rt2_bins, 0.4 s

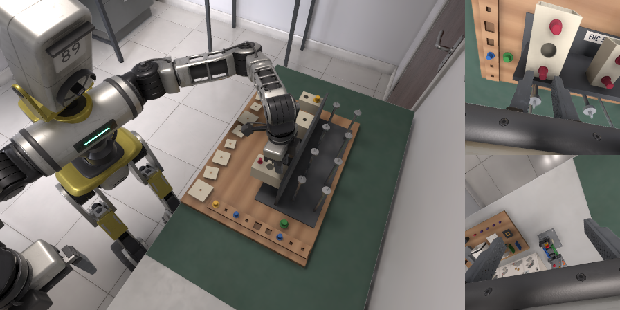R 420 -240 370, 0 0 -100, 0 100 0, 110. L 490 304 192, 17 4 -98, -24 97 0, 26. Base. Camera 671 -102 877, -37 41 -83, 74 67 0

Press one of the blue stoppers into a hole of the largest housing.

0 128 128 128 128 128 128 0 158 97 140 126 138 128 194 128 128 128
